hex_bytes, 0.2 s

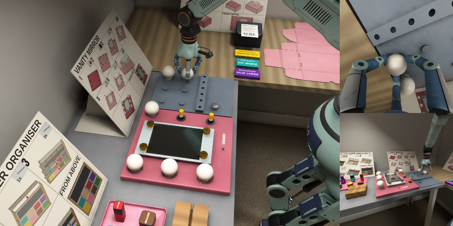R 75 798 1091, 0 100 1, -88 1 -48, 46, tips 0 -31 147, 26 16 147, -27 15 147. Base. Camera 841, 0 68 73, 100 -1 0

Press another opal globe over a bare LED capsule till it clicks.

800800800800800800CBA80086F7C57677A07AC8A47AD7AB800800800
